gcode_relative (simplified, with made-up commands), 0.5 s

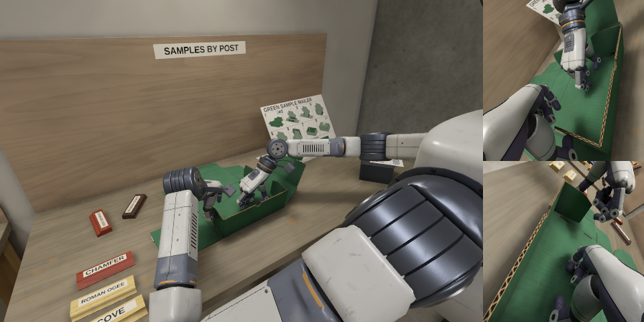R 568 92 -1, 1 0 -100, 8 100 0, 28, tips 16 17 107, 16 76 107, 6 44 74, -10 41 66, -21 39 59. L 547 241 63, 13 -12 -98, -70 70 -18, 29, tips 16 -16 107, 16 -77 107, 6 -44 74, -10 -41 66, -21 -39 59. Base. Camera -16 465 508, 78 -45 -43, -52 -86 -5

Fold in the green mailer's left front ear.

T1 G91 G1 X0.0 Y0.0 Z0.0 A0.0 B0.0 C0.0 S31.4
T1 M100 (index) -1.0 0.9 -0.8
T2 G91 G1 X-23.4 Y-65.6 Z-28.2 A0.0 B0.0 C-19.9 S27.5
